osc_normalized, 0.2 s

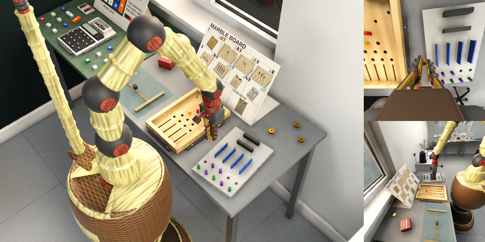R 416 -103 84, 0 -2 -100, -1 -100 2, 9. Camera -386 -840 1499, 42 48 -77, 71 -70 -5

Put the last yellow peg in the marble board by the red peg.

[0.125, 0.340, 0.000, 0.000, 0.001, -0.043, 1.00]
